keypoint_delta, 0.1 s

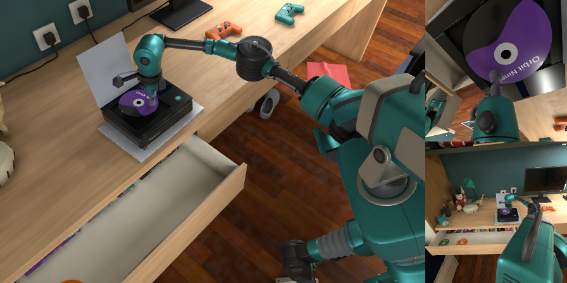R -172 781 755, -6 100 -4, -55 0 83, 0. Camera 1026, 1 79 61, 100 -2 0

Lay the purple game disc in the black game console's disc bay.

R496512498508500504508500504
